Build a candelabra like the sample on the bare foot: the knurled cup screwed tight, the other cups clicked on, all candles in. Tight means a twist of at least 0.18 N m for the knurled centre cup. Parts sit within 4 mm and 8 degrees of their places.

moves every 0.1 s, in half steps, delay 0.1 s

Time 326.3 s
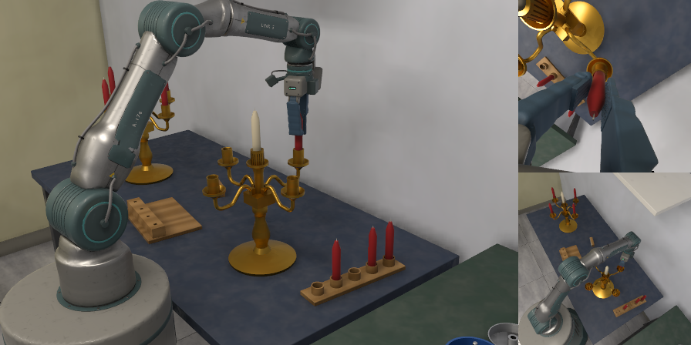C523 R519632628497600498534503594026e453550565

hold
hold
R500478500
R501458502
R501446502
R498446501
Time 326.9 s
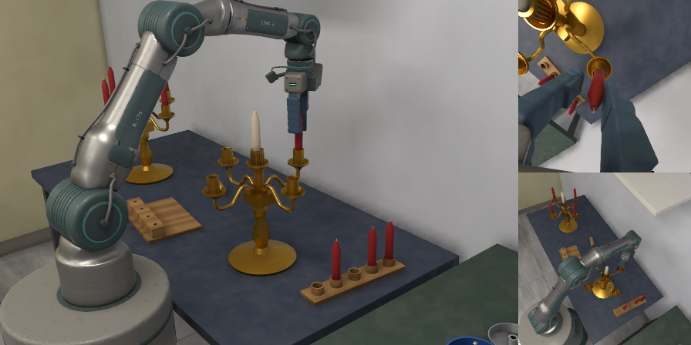C523 R519629629497600498534503594031e452549565

R497446499
R498444494
R503444484
R509450465
R520478431
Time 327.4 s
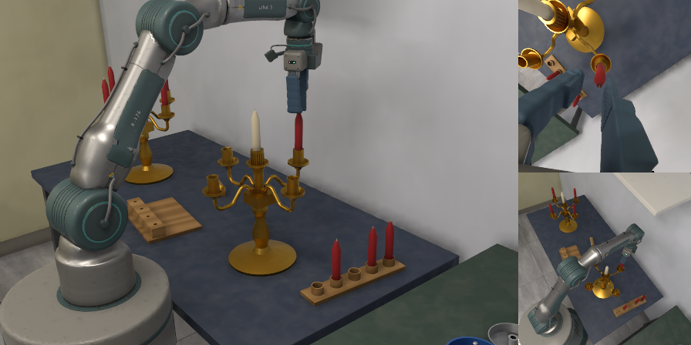C523 R520615628497600498534503594031e452548564

R530508400
R535534383500504500500
R535548383500510500500
R532562390500526500500
R530572396499544498505
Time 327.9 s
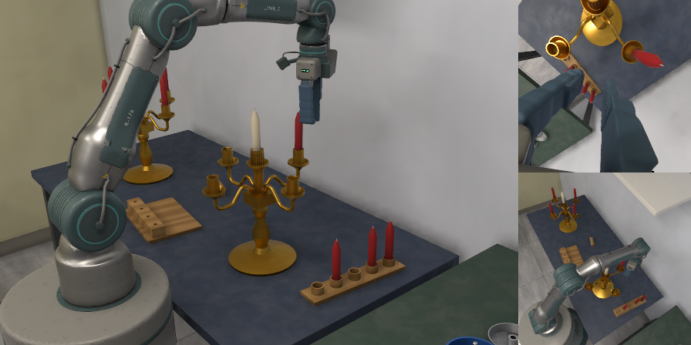C523 R527618605497600499537502593031e451543552

R529582404498560496500
R526588409500566496500
R524596418499568496500
R521602426500568497500
R519604437500564497500
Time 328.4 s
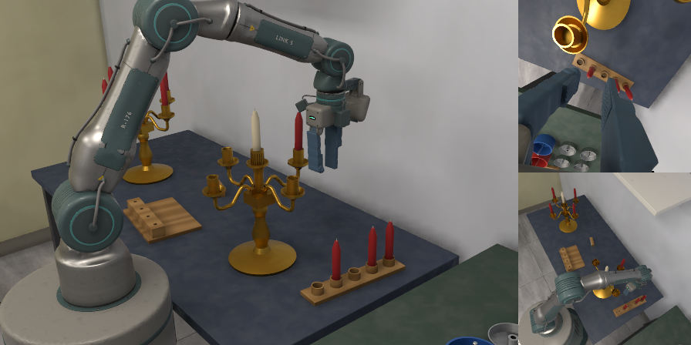C523 R535640581498600501577501564036e454542544

R514602445498558496500
R510590458497546496500
R506578472499534497500
R503560484499520498500
R500544492499510498500
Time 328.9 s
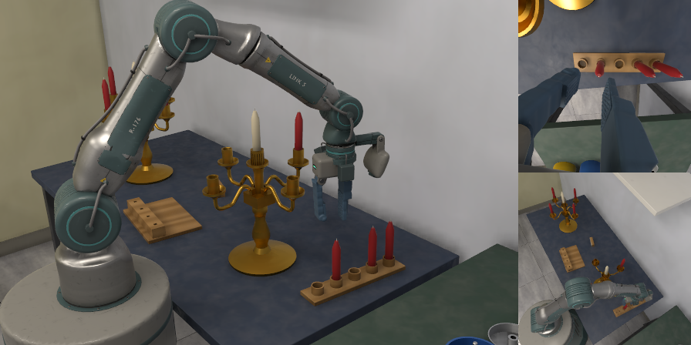C523 R539663568499600500597501525036e463548542

R499522496
R498506498
R498498500500500500500
hold
hold
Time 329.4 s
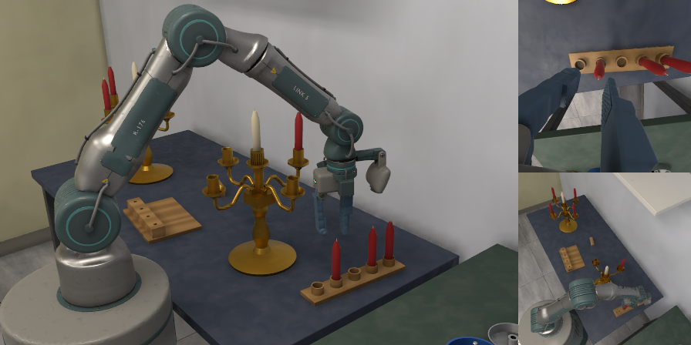C523 R539671566500600500598500518036e466549543

hold
hold
hold
R495496503
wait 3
R500518500
